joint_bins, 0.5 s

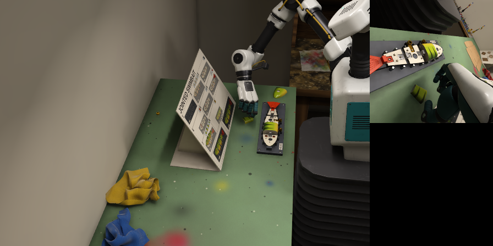R joints -43 130 107 -8 44 31, 384 -243 40, 17 10 -98, -50 87 0, 27, tips 16 18 107, 16 76 108, 6 44 74, -10 40 66, -21 39 59. Torso joints 270. Base. Camera 265 1283 1226, 19 -76 -63, -98 -20 -5

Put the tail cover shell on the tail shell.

110 134 124 146 117 108 72 128 128 128 128 128 128 128 128 128 128 128 128 128 128 128 128 128 128 128
